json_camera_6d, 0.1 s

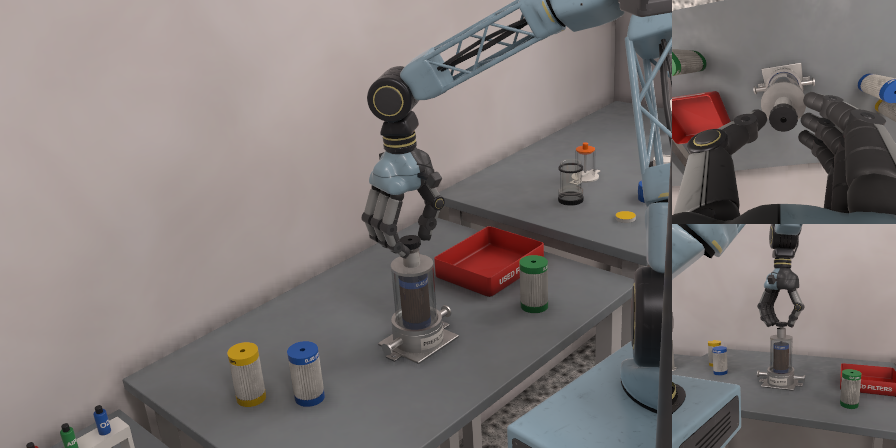R 137 22 1651, 12 90 41, -85 31 -43, 46, tips 0 -36 176, 30 34 178, 0 34 178, -30 34 178. Camera 966, -11 -90 -42
{"arm": {"position": [0.137, 0.022, 1.651], "rotation": [0.518, 0.294, -0.803, -0.846, 0.310, -0.433], "gripper": 0.046, "thumb": [0.000, -0.036, 0.176], "index": [0.030, 0.034, 0.178], "middle": [0.000, 0.034, 0.178], "ring": [-0.030, 0.034, 0.178]}}

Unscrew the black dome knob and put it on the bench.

{"arm": {"position": [0.137, 0.022, 1.649], "rotation": [0.078, 0.408, -0.910, -0.990, 0.137, -0.024], "gripper": 0.046, "thumb": [0.000, -0.036, 0.176], "index": [0.030, 0.034, 0.178], "middle": [0.000, 0.034, 0.178], "ring": [-0.030, 0.034, 0.178]}}
